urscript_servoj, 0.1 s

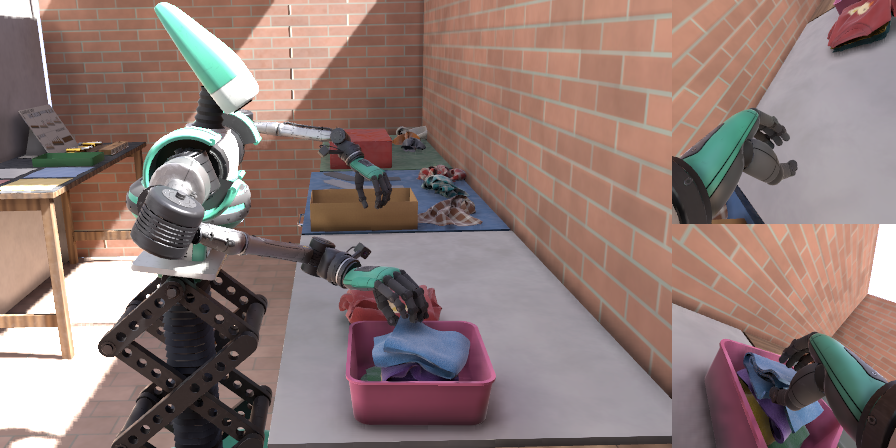R joints 118 91 -139 132 -10 -81 110, 476 -440 116, 50 -41 -76, 58 -50 65, 40, tips 15 19 124, 21 74 125, 4 74 125, -12 75 122, -27 76 109. L joints 71 98 -68 116 115 -43 -35, 449 337 140, 10 -9 -99, -73 67 -14, 33, tips 15 -23 124, 21 -70 125, 4 -71 126, -13 -71 122, -28 -73 109. Torso joints 223. Base. Camera 348 -1544 600, 0 96 -27, 100 0 -2
servoj([2.0623, 1.5819, -2.4173, 2.2982, -0.1744, -1.4117, 1.9191]) # right
rq_move(148) # right
set_thumb([0.015, 0.019, 0.124]) # right
set_index([0.021, 0.074, 0.125]) # right
set_middle([0.004, 0.074, 0.125]) # right
set_ring([-0.012, 0.075, 0.122]) # right
set_little([-0.027, 0.076, 0.109]) # right
servoj([1.2373, 1.7118, -1.1871, 2.0332, 2.0039, -0.7591, -0.6050]) # left
rq_move(169) # left
set_thumb([0.015, -0.023, 0.124]) # left
set_index([0.021, -0.070, 0.125]) # left
set_middle([0.004, -0.071, 0.126]) # left
set_ring([-0.013, -0.071, 0.122]) # left
set_little([-0.028, -0.073, 0.109]) # left
set_torso([0.223])
set_base([0.000, 0.000, 0.0000])

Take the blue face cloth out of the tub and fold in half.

servoj([2.0576, 1.5784, -2.4195, 2.3022, -0.1780, -1.4188, 1.9241]) # right
rq_move(169) # right
set_thumb([0.015, 0.023, 0.124]) # right
set_index([0.021, 0.069, 0.125]) # right
set_middle([0.004, 0.069, 0.125]) # right
set_ring([-0.012, 0.070, 0.122]) # right
set_little([-0.027, 0.070, 0.109]) # right
rq_move(168) # left
set_thumb([0.015, -0.022, 0.125]) # left
set_index([0.021, -0.071, 0.125]) # left
set_ring([-0.012, -0.070, 0.122]) # left
set_base([0.000, 0.000, -0.0001])
